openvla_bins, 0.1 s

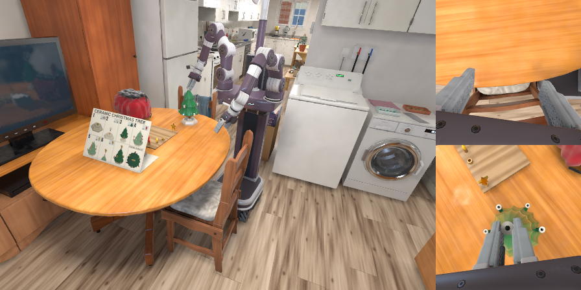R -223 -447 1802, -45 89 8, -68 -40 61, 17. L 24 -99 1341, -45 65 61, 60 -29 75, 94. Base. Camera 822, 6 -86 -50

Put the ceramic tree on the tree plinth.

128 137 132 128 128 128 22 128 128 128 128 128 128 255 128 128 128
